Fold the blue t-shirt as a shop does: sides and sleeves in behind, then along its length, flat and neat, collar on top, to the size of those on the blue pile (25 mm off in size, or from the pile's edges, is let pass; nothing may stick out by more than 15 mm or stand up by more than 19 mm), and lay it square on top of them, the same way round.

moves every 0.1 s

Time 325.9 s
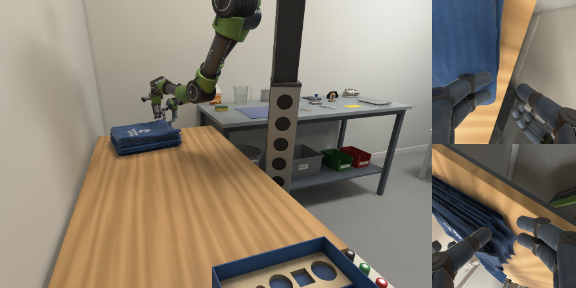C521 R420606642482567428565563542030t500476645i512524646m488523647e492529641 L410591615487595528452469582030t500524645i512477647m488477647e485542521

L511514505
L506516502
L503516500
L502515499
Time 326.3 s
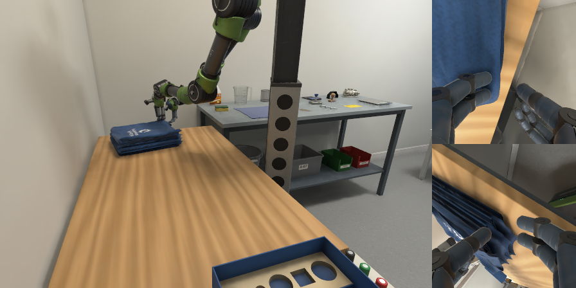C521 R420606642482567428565563542030t500476645i512524646m488523647e492529641 L412596616487595528452469582030t500524645i512477647m488477647e486542522

L501512499
L501508499
hold
hold
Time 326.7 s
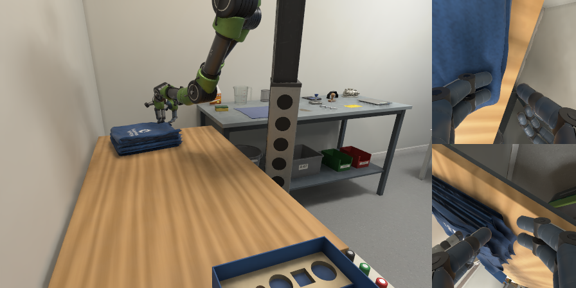C521 R420606642482567428565563542030t500476645i512524646m488523647e492529641 L412599617487595528452469582030t500524645i512477647m488477647e486542522

L501499499
L501494499
L501488499
L501486498500500499500
